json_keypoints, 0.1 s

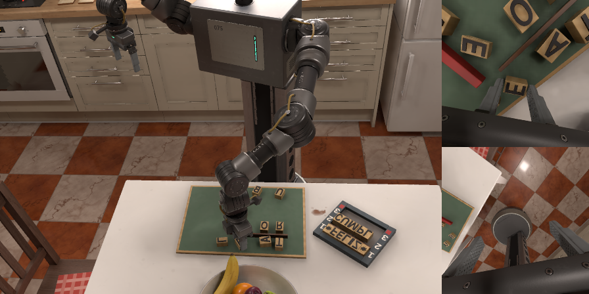R 371 -301 1192, 0 0 -100, -34 -94 0, 110. L 627 233 785, 0 0 -100, 57 82 0, 41. Camera 1389 721 1999, -62 -42 -66, -48 87 -10
{"right": {"points": [370.9, -300.7, 1311.5, 393.0, -239.6, 1191.5, 348.4, -361.7, 1191.5]}, "left": {"points": [627.1, 232.9, 904.6, 644.4, 257.8, 784.6, 609.7, 207.8, 784.6]}}

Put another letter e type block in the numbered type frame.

{"right": {"points": [370.8, -300.6, 1311.6, 393.0, -239.5, 1191.5, 348.3, -361.6, 1191.6]}, "left": {"points": [627.0, 232.9, 904.4, 641.5, 253.6, 784.4, 612.5, 211.9, 784.5]}}
